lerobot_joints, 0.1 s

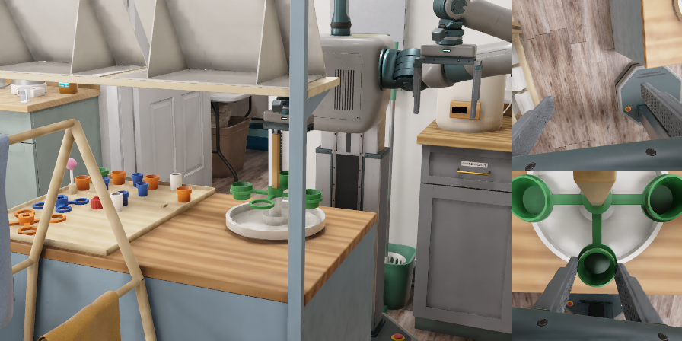R joints 107 15 -107 110 -79 73 98, 507 12 121, 0 1 -100, -11 -99 -1, 55. L joints 123 72 -93 122 -66 108 -126, 427 401 303, 0 0 -100, 0 -100 0, 128. Torso joints 725. Base. Camera 2226 708 618, -88 -41 -26, -42 91 0
{"right_j1.pos": 106.6, "right_j2.pos": 14.5, "right_j3.pos": -106.6, "right_j4.pos": 109.9, "right_j5.pos": -78.9, "right_j6.pos": 72.8, "right_j7.pos": 98.0, "right_grip.pos": 43, "left_j1.pos": 122.9, "left_j2.pos": 71.6, "left_j3.pos": -93.4, "left_j4.pos": 121.6, "left_j5.pos": -66.0, "left_j6.pos": 107.8, "left_j7.pos": -126.4, "left_grip.pos": 100, "t1.pos": 725.0, "forward.pos": 0.0, "left.pos": 0.0, "turn_left.pos": 0.0}

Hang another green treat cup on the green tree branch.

{"right_j1.pos": 105.4, "right_j2.pos": 14.4, "right_j3.pos": -107.5, "right_j4.pos": 110.1, "right_j5.pos": -80.4, "right_j6.pos": 72.0, "right_j7.pos": 98.5, "right_grip.pos": 35, "left_j1.pos": 122.9, "left_j2.pos": 71.6, "left_j3.pos": -93.4, "left_j4.pos": 121.6, "left_j5.pos": -66.0, "left_j6.pos": 107.8, "left_j7.pos": -126.4, "left_grip.pos": 100, "t1.pos": 725.1, "forward.pos": 0.1, "left.pos": 0.0, "turn_left.pos": 0.0}
